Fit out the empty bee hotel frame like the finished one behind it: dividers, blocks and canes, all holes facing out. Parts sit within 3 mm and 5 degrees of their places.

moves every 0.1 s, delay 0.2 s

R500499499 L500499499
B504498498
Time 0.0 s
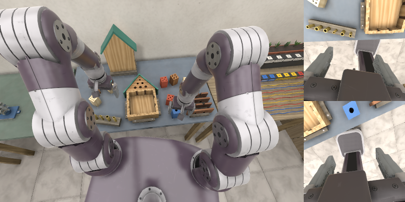C561 R534673324500600499599500489094e538550301 L441652340500600499599500489094e448539298

B513492492
R502500500 B525485484
L505500503 B536478478
B545473473
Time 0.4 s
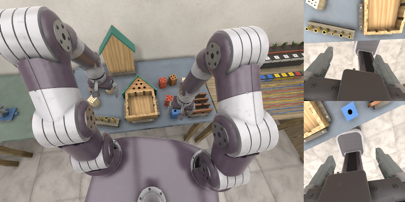C561 R535672325501600500599499489094e539550303 L441652341501600500599499489094e448539299

B549469469
B550469469
B547471471
B542474474
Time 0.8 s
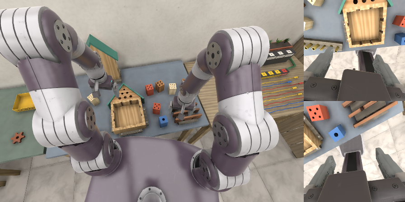C562 R535673323500600499599500489094e536550298 L441652339500600499599500489094e445539294

B532480479
B520488487
B509495495
hold
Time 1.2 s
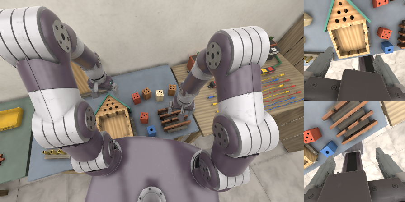C562 R534673322500600499599500489094e536549298 L440652338500600499599500489094e445539295

hold
hold
hold
hold
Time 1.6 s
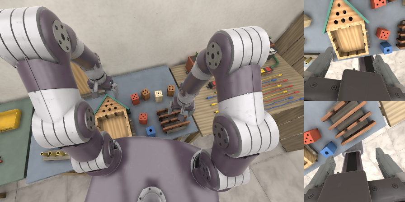C561 R534673324500600499599500489094e539549302 L441652339500600499599500489094e448539299

hold
hold
hold
hold
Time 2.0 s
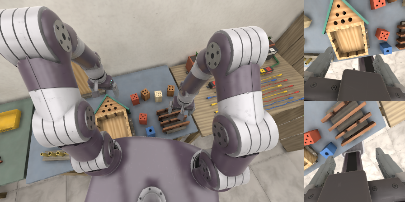C562 R534673324500600499599500489094e538550301 L440652340500600499599500489094e447539298

hold
L500500503500503501500
L496500510500510502500
L491501520501520504500
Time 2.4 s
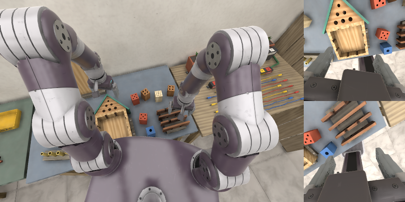C561 R534673324500600499599500489094e538550302 L441652340500600499599500488094e448539299

L486502532501531507500
L481504542500541510500
L478505551498548512500
L475505560497555515500
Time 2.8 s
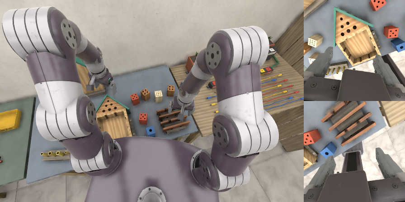C561 R534673324500600499599500489094e538550301 L436653351492600501588507454094e447542304

L472506566495560519500
L471505569492562523500
L471503571490562527500
Re500500502 L474501569488560529500e505544530
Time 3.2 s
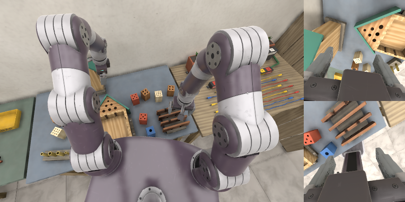C561 R534673324500600499599500489094e538550301 L424657377473596507522514403094e446553319

L476499566485557531500
L480496560484551533500
L484492553485544533500
L488491545485538531500
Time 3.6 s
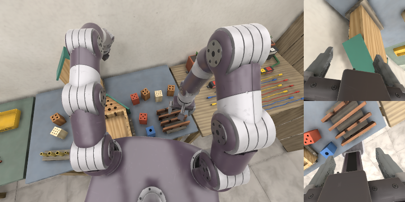C562 R534672323500600499599500489094e538548301 L413657406448582522440483422094e448571333

L492491535487530527500
L495492526489522523500
L497493518492516518500
L499495510496509511500
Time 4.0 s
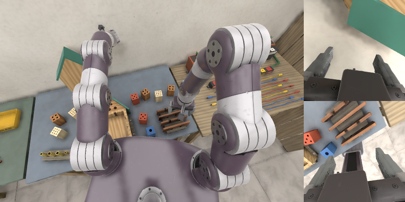C562 R534672323500600499599500489094e538548301 L408654424432564537426441468094e450586340

L500496503
L501498499500501501500
hold
hold
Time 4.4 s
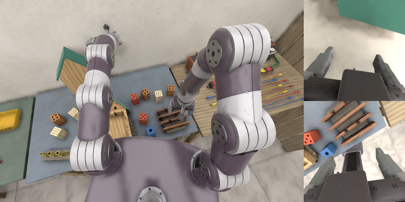C562 R534672323500600499599500489094e538548301 L407653429429557541432429480094e451591341

hold
hold
L501498498
L501497497
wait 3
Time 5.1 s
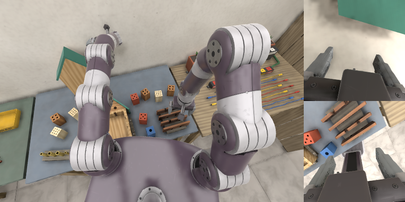C562 R534672323500600499599500489094e538548301 L407652428429557541432429480094e451590341

L500499502
L499499505
L498499505
L498499505
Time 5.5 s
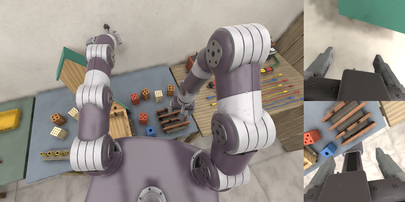C562 R534672323500600499599500489094e538548301 L407652429429557541432430480094e451591342

L498498505
L499499504
L500498502
hold
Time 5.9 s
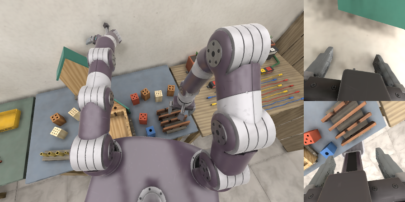C562 R534672323500600499599500489094e538548301 L406652432429557541432430480094e450596343

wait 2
L501501497501499498500
L504507495504496494500
L508515491507492489500
L513522486509488484500
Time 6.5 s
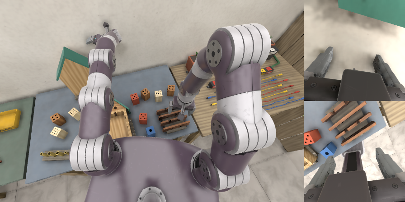C562 R534672323500600499599500489094e538548301 L406653433429558541431430479094e450597343

L518528481511482478500
L523534476513476473500
L526537470515470470500
L530539465515464469500
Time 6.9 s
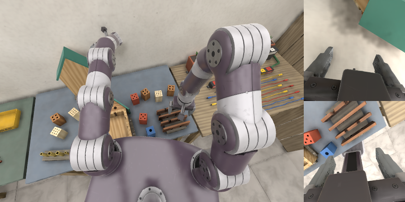C562 R534672323500600499599500489094e538548301 L411662428437568537423452458094e451595342

L533538460514458468500
L535536456513452468500
L535533453511447470500
L535529451508444472500
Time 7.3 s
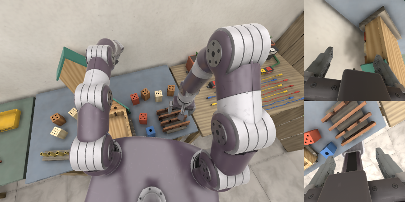C562 R534672323500600499599500489094e538548301 L424679413456586526447498415094e451591341

Re500501502 L534524451506443475500e501495491
L531520452503443479500
L528516454501445482500
L524513459500450485500
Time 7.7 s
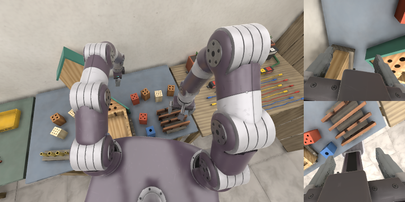C562 R534672323500600499599500489094e538548301 L438692393478597512530519406094e452587337

L520510464499455489500
L515507470498462492500
L511504476498469494500
L508502483498478495500
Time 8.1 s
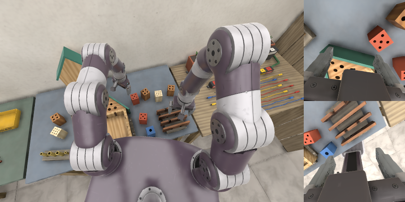C561 R534672323500600499599500489094e538548302 L449699376494600503589507455094e453584334

L505501490499488497500
L502500495499496499500
hold
hold
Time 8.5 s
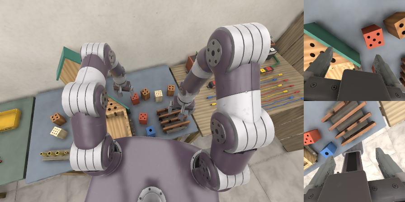C561 R534672323500600499599500489094e538548302 L452700369500600500599500488094e453583333

hold
hold
B499502505
B495509518
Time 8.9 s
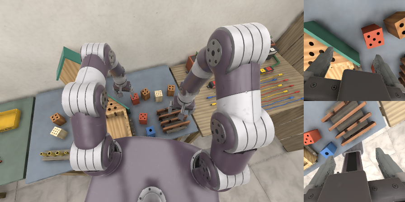C562 R534672323500600499599500489094e538548301 L452700368500600499599500488094e453583333

B490518536
B486525551
B484528558
B484528556
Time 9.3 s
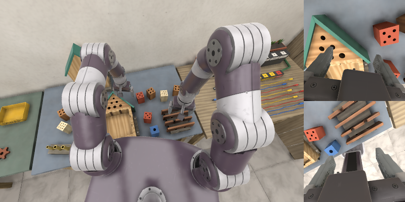C562 R533672323500600499599500489094e538548300 L451700368499600499599501488094e453582333

B487523547
B492515532
hold
hold
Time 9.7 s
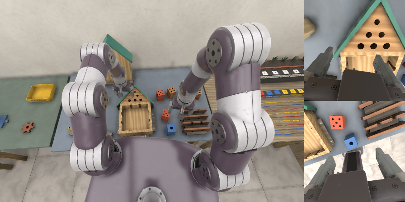C561 R535672324501600499599499489094e542548302 L454700369501600499599499488094e457583334

hold
hold
hold
hold
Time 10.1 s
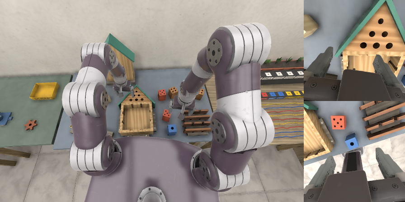C562 R534672323500600499599500489094e537548301 L452700368500600499599500488094e451583333

hold
hold
hold
hold
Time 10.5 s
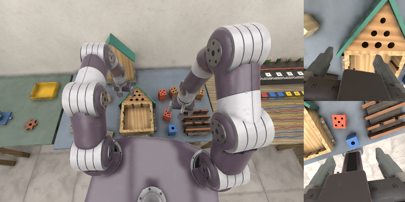C561 R534672324500600499599500489094e539548302 L452700368500600499599500488094e453583333

R511500506500508500460 L489497499500500500471
R522501513500517500460 L476495500
R531504519500524500460 L464495501
R536507523500528500473 L456496501
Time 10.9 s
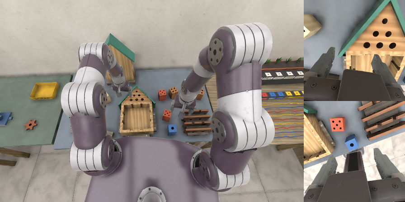C561 R537672326500600499598500481070e539549302 L449700369500600499599500488071e451582333

R538510524500530499500 L452497501
R537514523501530499500 L450497502
R536519522501530499500 L449497501
R534523521501530499500 L450498501
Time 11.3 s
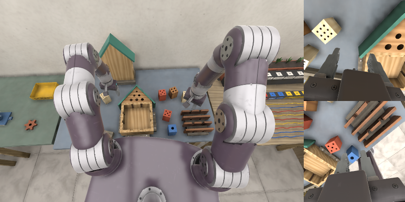C562 R552676335500600498582499443029e549553308 L430698370501600499599499488065e440583332

R531528519501530499500 L450499501
R527532516501529499500 L450499501
R522537513501529500500 L452498501
R517541510501529500500 L455498501
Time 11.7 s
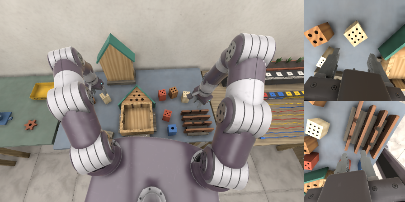C562 R566687344500600499549499413029e559564316 L408698371501600499599499488065e426586330

R511543506501526499500 L466499501
R506541502501520499500 L478499500
R503532500501511500500 L489499499
R501521499501504500500
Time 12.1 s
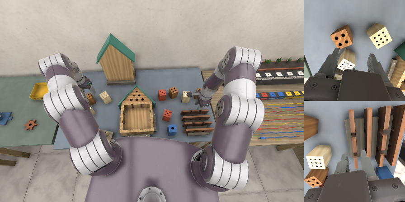C562 R572705348500600499512499401029e566580324 L391698371501600499599499488065e416591328

R501510499 L501498499
hold
hold
hold
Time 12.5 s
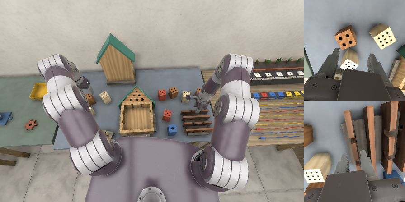C562 R572713348500600499505499400029e567589326 L389698371500600499599499488065e415592328

R500500499
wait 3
R501499498
hold
hold
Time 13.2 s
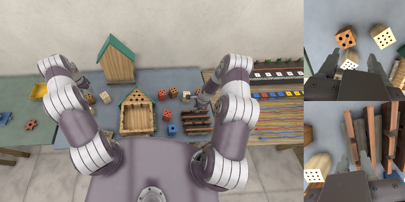C562 R572713348500600500505500400029e567589326 L389698371500600499599499488065e415592328

hold
R500505499
R500512498
R500519498
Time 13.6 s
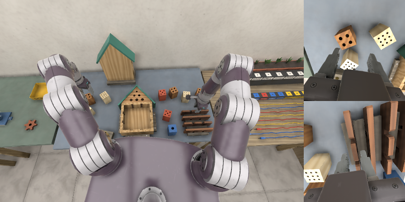C562 R572713348500600500505500400029e567589326 L389698372500600499599499488065e415592328

R500521498
R500517499
R501510499
R501504499
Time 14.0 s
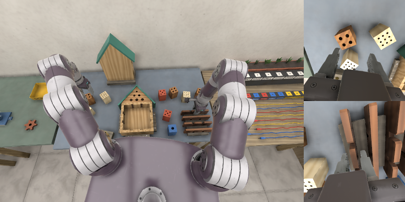C562 R572721347500600499505499400029e567596328 L389698371500600499599499488065e415592328

hold
hold
R500499499500500500471
hold
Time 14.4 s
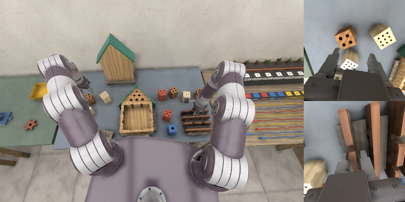C562 R572723348500600499505499400029e567599328 L389698371500600499599499488065e415592328

hold
R501500499
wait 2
R501489499
R501477499
R500463499
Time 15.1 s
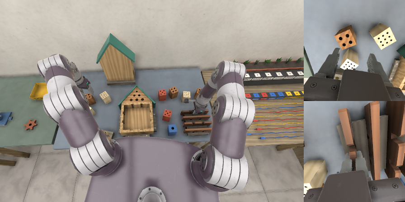C562 R572723348500600499505499400011e567599328 L389698372500600499599499488065e415592328

R498454499
R487455498
R473463498
R459476498499500499500
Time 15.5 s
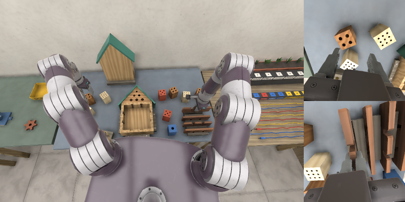C562 R572709348500600500505500400011e566585325 L389698371500600499599499488065e415592328

R450487498
R446493498
R445495498
R445497497
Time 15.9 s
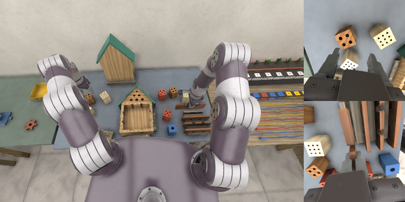C562 R556698347502600499505499400011e553575323 L389698372500600499599500488065e415592328

R445498496500500500500
R445498496
R444498497
R445500497
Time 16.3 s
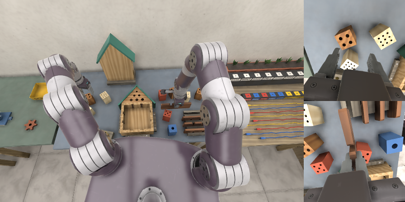C562 R533697347503600499505499400011e536574322 L389698372500600499599500488065e415592328

R445501498500500500500
R445501497
R445501497
R445503497
